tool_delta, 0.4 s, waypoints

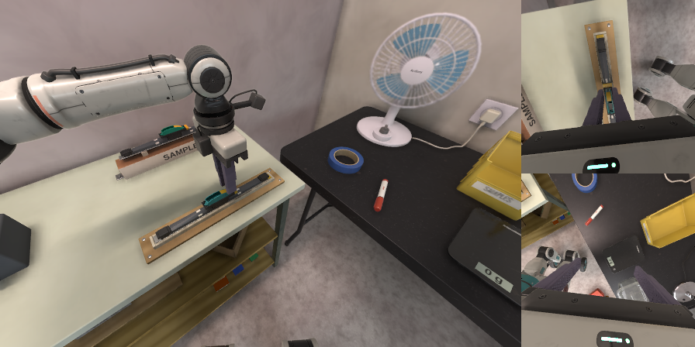R 471 139 217, 0 100 0, 100 0 5, 128. L -81 365 314, 0 100 0, 60 0 -80, 20. Base. Camera 439, 0 72 69, 100 0 0

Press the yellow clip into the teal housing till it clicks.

L500500501500500500480 B500500500
